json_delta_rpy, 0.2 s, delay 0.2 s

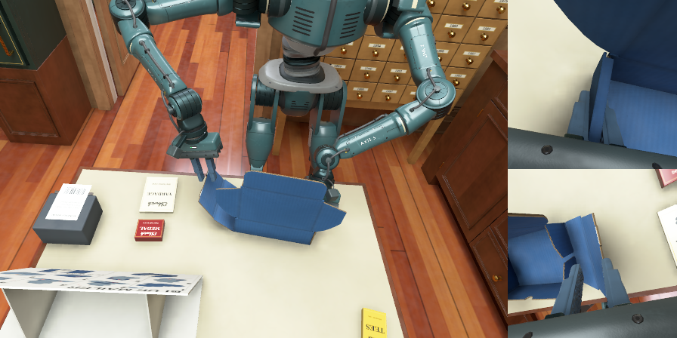R 446 -300 136, 21 24 -95, -16 -95 -27, 24. L 524 -6 22, 54 -9 -84, -15 -99 1, 9. Base. Camera 1026 -233 809, -67 6 -74, 0 100 8

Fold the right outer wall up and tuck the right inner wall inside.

{"right": {"position": {"x": -0.1, "y": 0.0, "z": -26.5}, "rotation": {"roll": 2.2, "pitch": 0.1, "yaw": 0.3}, "grip": 0.11}, "left": {"grip": 0.00}}
